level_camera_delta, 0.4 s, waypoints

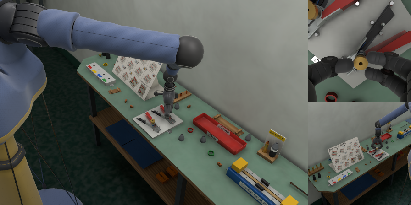R 108 1112 1283, 0 100 0, 13 0 99, 19, tips 0 -21 158, 15 20 160, -15 20 160. Base. Camera 1163, 2 63 78, 100 -2 0

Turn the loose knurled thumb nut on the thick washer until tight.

R502500501500411500501t500500501i500500500m500500500 B500500500
